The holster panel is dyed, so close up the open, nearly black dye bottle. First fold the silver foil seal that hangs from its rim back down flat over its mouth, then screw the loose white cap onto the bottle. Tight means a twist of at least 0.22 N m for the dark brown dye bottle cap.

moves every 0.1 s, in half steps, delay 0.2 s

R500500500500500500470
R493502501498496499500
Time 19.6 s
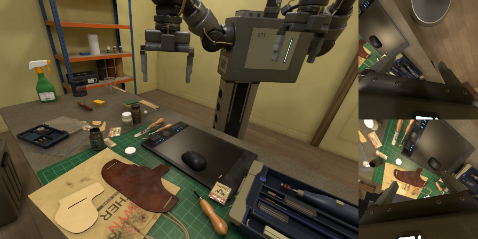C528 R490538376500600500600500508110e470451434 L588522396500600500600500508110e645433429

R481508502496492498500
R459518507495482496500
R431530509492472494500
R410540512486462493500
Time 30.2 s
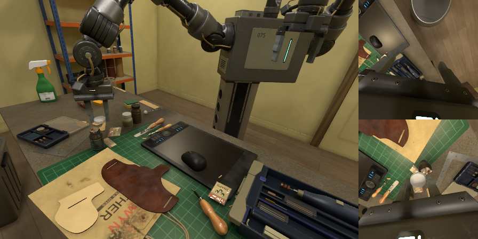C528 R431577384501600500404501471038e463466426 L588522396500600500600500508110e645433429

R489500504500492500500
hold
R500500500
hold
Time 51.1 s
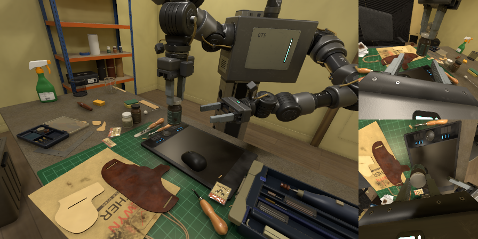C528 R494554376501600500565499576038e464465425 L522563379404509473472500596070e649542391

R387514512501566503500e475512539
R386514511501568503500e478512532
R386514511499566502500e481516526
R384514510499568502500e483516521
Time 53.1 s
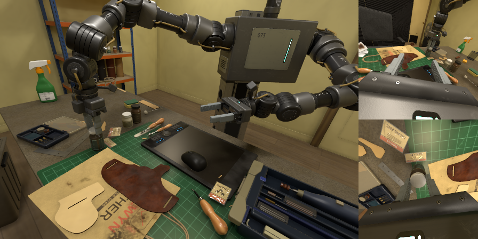C528 R427588382500600500583500445038e449490434 L522563379404509473473500596070e650542391

hold
hold
hold
hold
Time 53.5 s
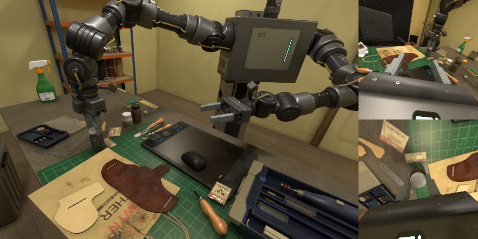C528 R427588382500600500583500445038e449490434 L522563379404509473473500596070e650542391

R500498500500502500524
hold
hold
hold
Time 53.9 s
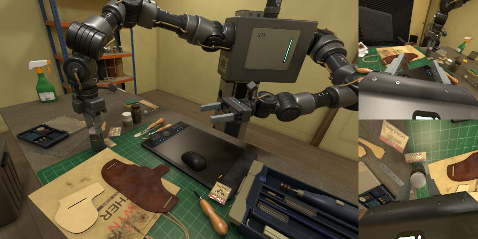C528 R427588382500600500583500444040e449490434 L522563379404509473473500596070e650542391

hold
hold
R502494501
R502482501
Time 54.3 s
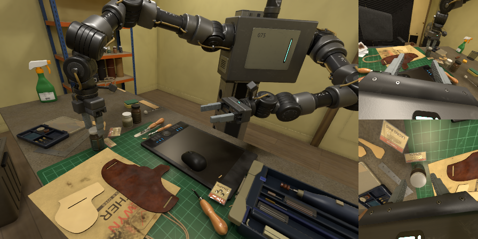C528 R427587382500600500583500444062e449490434 L522563379404509473473500596070e650542391

R500460500
R500434500
R500418500
R502418501
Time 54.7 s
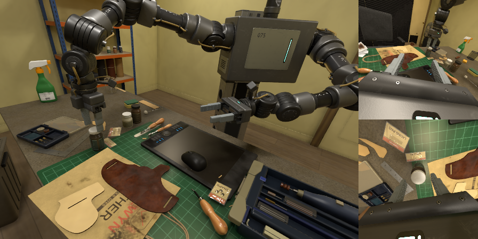C528 R427582382500600500583500444062e449488435 L522564379404509473473500596070e650542391

R502430501
R500450500
R500472500
hold
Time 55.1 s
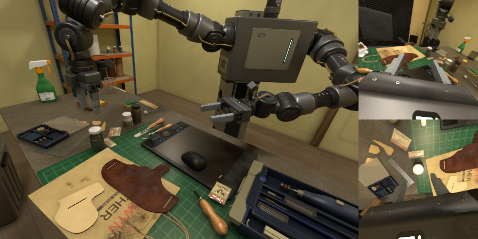C528 R427566382500600500583499444062e451480437 L522563379404508473473500596070e650542391

hold
hold
hold
hold
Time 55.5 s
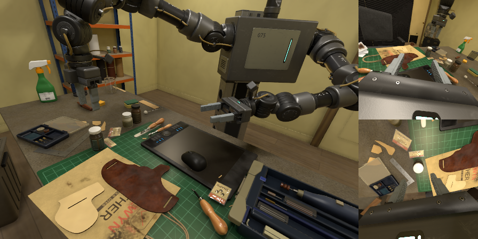C528 R427564382500600500583500444062e452478437 L522563379404509473473500596070e650542391

hold
hold
hold
hold
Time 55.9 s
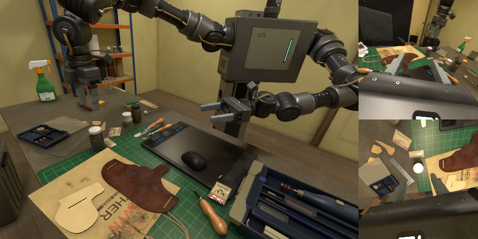C528 R427564382500600500583500444062e452478437 L522563379404509473473500596070e650542391

hold
hold
hold
hold
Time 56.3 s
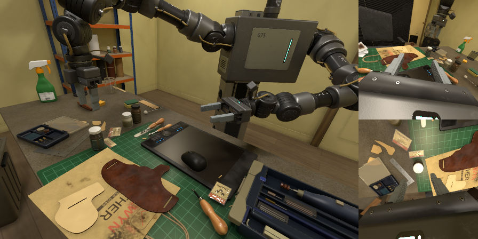C528 R427564382500600500583500444062e452478437 L522563379404509473473500596070e650542391

hold
hold
hold
hold
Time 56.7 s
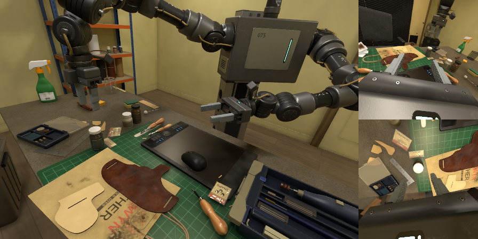C528 R427564382500600500583500444062e452478437 L522563379404509473473500596070e650542391

done
